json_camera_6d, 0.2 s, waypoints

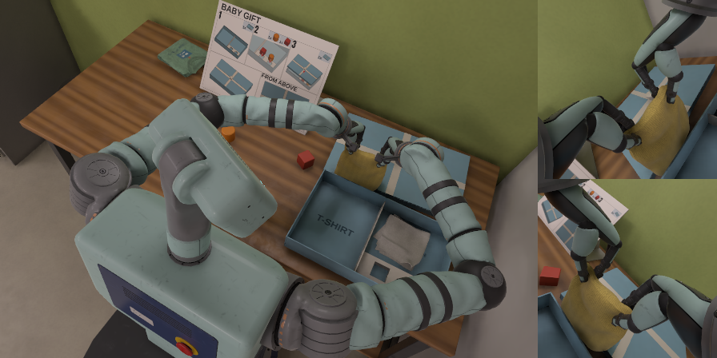R 306 -53 1058, -25 45 86, 23 -83 50, 4, tips 14 25 105, 18 41 105, 4 42 106. L 235 -86 1074, 12 63 77, -68 62 -40, 3, tips 13 -27 105, 19 -42 106, 4 -44 105. Base. Camera 994, 7 -55 -83
{"right": {"position": [0.306, -0.053, 1.058], "rotation": [-0.939, -0.326, -0.107, 0.231, -0.832, 0.504], "gripper": 0.004, "thumb": [0.014, 0.025, 0.105], "index": [0.018, 0.041, 0.105], "middle": [0.004, 0.042, 0.106]}, "left": {"position": [0.235, -0.086, 1.074], "rotation": [0.721, 0.474, -0.505, -0.682, 0.615, -0.396], "gripper": 0.003, "thumb": [0.013, -0.027, 0.105], "index": [0.019, -0.042, 0.106], "middle": [0.004, -0.044, 0.105]}, "base": [0.000, 0.000, 0.000]}

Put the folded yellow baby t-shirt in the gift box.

{"right": {"position": [0.298, -0.038, 1.057], "rotation": [-0.939, -0.326, -0.111, 0.232, -0.836, 0.497], "gripper": 0.000, "thumb": [0.015, 0.051, 0.095], "index": [0.016, 0.027, 0.098], "middle": [0.004, 0.034, 0.101]}, "left": {"position": [0.227, -0.070, 1.073], "rotation": [0.721, 0.474, -0.505, -0.681, 0.615, -0.396], "gripper": 0.000, "thumb": [0.015, -0.053, 0.095], "index": [0.015, -0.026, 0.098], "middle": [0.004, -0.037, 0.101]}, "base": [0.000, 0.000, 0.000]}
